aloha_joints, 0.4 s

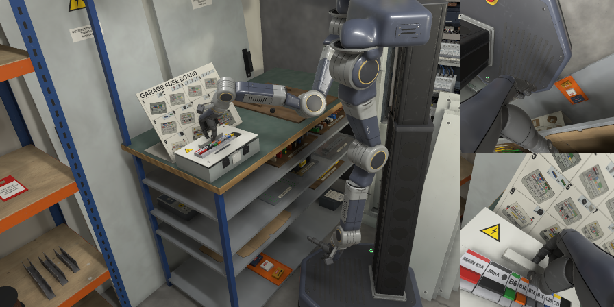R joints -52 48 38 64 -55 -81 49, 578 -9 946, -3 2 -100, 83 -56 -4, 4, tips 15 35 124, 16 63 126, 7 45 63, -10 43 56, -22 42 51. L joints 37 -10 2 18 70 -37 47, 171 93 512, 72 -58 -38, 49 6 87, 96, tips 15 12 123, 21 -106 124, 4 -106 125, -13 -107 122, -28 -104 102. Torso joints 660. Base. Camera 162 1231 1616, 23 -84 -50, -97 -21 -10
[0.651, -0.173, 0.038, 0.308, 1.225, -0.647, 0.826, 1.00, 0.015, 0.012, 0.123, 0.021, -0.106, 0.124, 0.004, -0.106, 0.125, -0.013, -0.107, 0.122, -0.028, -0.104, 0.102, -0.899, 0.840, 0.660, 1.124, -0.958, -1.420, 0.863, 0.05, 0.015, 0.035, 0.124, 0.016, 0.063, 0.126, 0.007, 0.045, 0.063, -0.010, 0.043, 0.056, -0.022, 0.042, 0.051, 0.660, 0.000, 0.000, 0.000]

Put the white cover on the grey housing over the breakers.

[0.651, -0.173, 0.037, 0.307, 1.225, -0.647, 0.827, 1.00, 0.015, 0.012, 0.123, 0.021, -0.106, 0.124, 0.004, -0.106, 0.125, -0.013, -0.107, 0.122, -0.028, -0.104, 0.102, -0.900, 0.861, 0.650, 1.147, -0.964, -1.453, 0.839, 0.09, 0.015, 0.030, 0.124, 0.016, 0.064, 0.126, 0.007, 0.044, 0.067, -0.010, 0.042, 0.059, -0.022, 0.040, 0.054, 0.660, 0.000, 0.000, 0.000]
